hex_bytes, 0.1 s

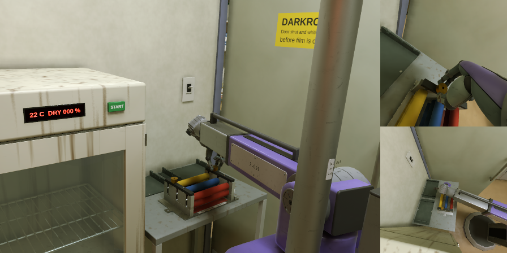R 133 542 1331, -1 100 0, 84 1 54, 17, tips 12 31 121, 25 62 122, 6 64 122, -8 28 66, -17 31 57. Base. Camera 652, 1 26 96, 100 -5 0

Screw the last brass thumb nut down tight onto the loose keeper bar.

8038017F67FD816814F988008008008008008008008008007F68137E1800800800800800800
